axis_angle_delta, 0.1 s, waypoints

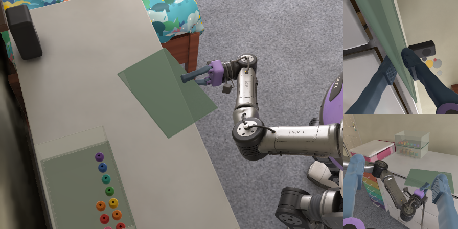R 421 -121 1190, 17 98 -7, 92 -19 -34, 100. L 610 161 853, 76 65 0, 0 0 100, 5. Camera 287 966 2109, 21 -46 -86, -90 -43 1

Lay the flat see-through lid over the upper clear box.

left position: -0.2 0.5 1.5; gripper: 0.0
